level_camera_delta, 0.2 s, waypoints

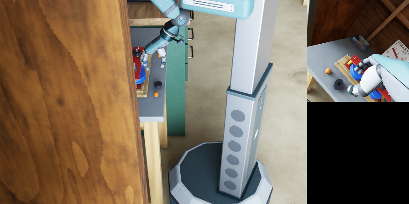R -45 888 1332, 1 100 -1, -100 1 -5, 46, tips 15 17 124, 24 78 126, 7 78 126. Base. Camera 1847, -4 63 77, 100 6 0

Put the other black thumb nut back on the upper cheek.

R507537488500494501501t500500500i500500500m500500500 B500500500
